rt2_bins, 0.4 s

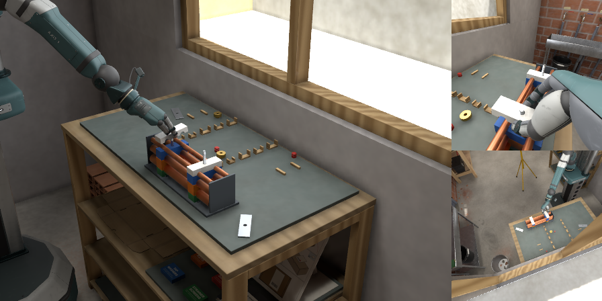R 574 481 154, -3 57 -82, 100 5 -1, 14, tips 15 26 124, 15 66 125, 7 45 63. Base. Camera 1824 -207 853, -72 51 -47, 58 81 -1

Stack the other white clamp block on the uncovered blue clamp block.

0 128 127 127 170 131 103 255 128 128 128 128 128 128 128 128 128 128 128 128
